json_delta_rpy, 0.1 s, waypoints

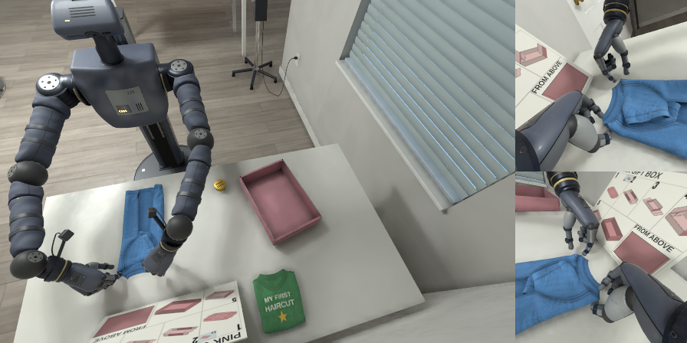R 710 -116 814, -22 30 -93, 75 66 3, 14, tips 15 26 125, 15 68 126, 6 44 74, -9 40 66, -21 39 60. L 718 29 820, -12 -12 -99, -61 80 -2, 17, tips 15 -24 124, 15 -69 126, 7 -43 74, -10 -40 66, -22 -39 60. Base. Camera 956 269 1677, -50 18 -85, 27 96 5

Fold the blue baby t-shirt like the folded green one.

{"right": {"position": {"x": 0.2, "y": 0.0, "z": -1.2}, "rotation": {"roll": -0.1, "pitch": -0.1, "yaw": -0.1}, "grip": 0.14, "thumb": {"thumb_x": -0.6, "thumb_y": 0.3, "thumb_z": 0.0}, "index": {"index_x": -0.2, "index_y": 0.0, "index_z": 0.0}, "middle": {"middle_x": -0.1, "middle_y": 0.1, "middle_z": 0.0}, "ring": {"ring_x": 0.0, "ring_y": 0.0, "ring_z": -0.4}, "little": {"little_x": 0.2, "little_y": 0.0, "little_z": 0.0}}, "left": {"position": {"x": 0.2, "y": 0.0, "z": -3.2}, "rotation": {"roll": -0.3, "pitch": 0.4, "yaw": 0.7}, "thumb": {"thumb_x": 0.1, "thumb_y": 0.1, "thumb_z": 0.0}, "index": {"index_x": -0.1, "index_y": -0.2, "index_z": 0.0}, "middle": {"middle_x": 0.0, "middle_y": 0.1, "middle_z": 0.0}, "ring": {"ring_x": 0.0, "ring_y": -0.1, "ring_z": 0.2}, "little": {"little_x": 0.2, "little_y": 0.0, "little_z": 0.0}}}
